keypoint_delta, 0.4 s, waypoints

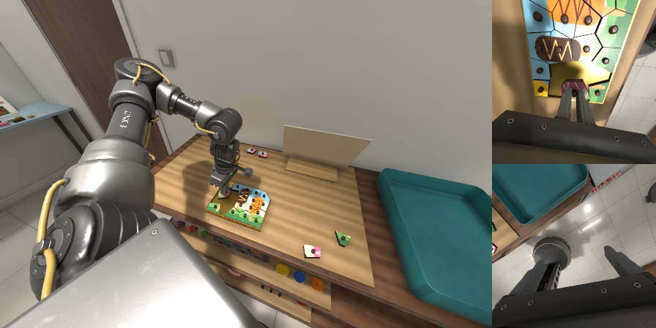R 565 246 -82, 0 100 0, 76 0 -65, 110. L -85 490 433, -10 99 6, -48 0 -88, 10. Base. Head 41 39. Camera 567, 0 64 77, 100 0 0

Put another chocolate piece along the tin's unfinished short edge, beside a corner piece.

R500500500 L476503495499499515506500499 B500500500
